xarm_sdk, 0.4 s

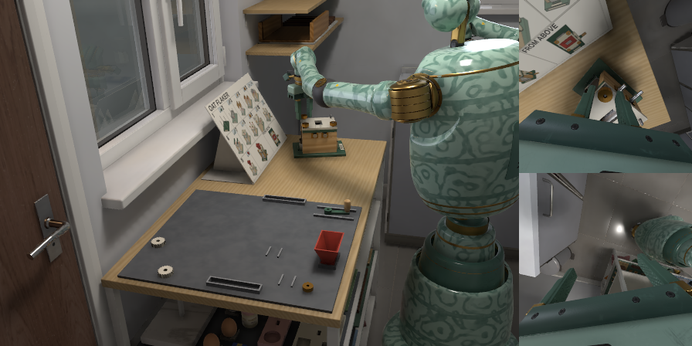R 324 -464 208, 1 0 -100, -86 50 0, 110. L 640 63 131, 0 1 -100, -24 -97 -1, 36. Base. Camera -637 1408 772, 68 -59 -43, -67 -74 -5
right.set_servo_cartesian([323.6, -463.7, 208.3, -179.8, 0.4, -120.3])
right.set_gripper_position(850)
left.set_servo_cartesian([640.2, 63.4, 130.8, -179.7, 0.3, -13.9])
left.set_gripper_position(280)
base.move(0.0, 0.0, 0.0)

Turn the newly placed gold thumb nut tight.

right.set_servo_cartesian([323.5, -463.5, 208.6, -179.8, 0.4, -120.3])
left.set_servo_cartesian([640.0, 64.0, 131.1, -179.7, 0.4, 37.0])
base.move(0.0, -0.1, 0.0)
